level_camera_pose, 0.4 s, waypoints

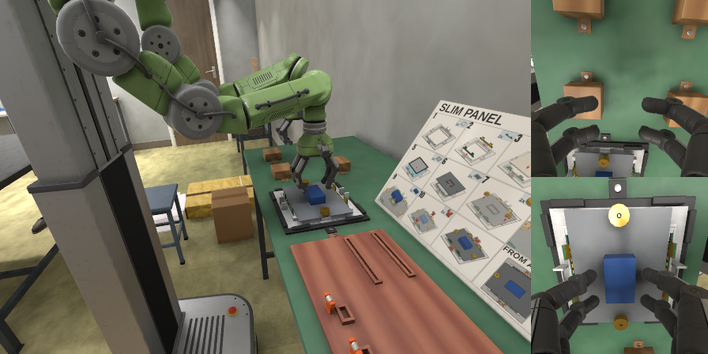R 110 348 678, -1 100 -1, -98 -1 -17, 52, tips 18 -34 146, 18 34 147, -18 34 146, -18 -34 147. L 91 312 942, 0 100 0, 98 0 20, 45, tips 19 30 130, 18 -30 130, -18 -30 130, -18 30 130. Base. Camera 411, -3 42 91, 100 8 0
R528587420499600499402499483052t500500500i500500500m500500500r500500500 L523578486500600500598500520045t500500500i500500500m500500500r500500500 B500500500

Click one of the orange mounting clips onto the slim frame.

R528585417499600500402499483039t500508500i500491500m500492500r500508500 Lt500501500i500501500
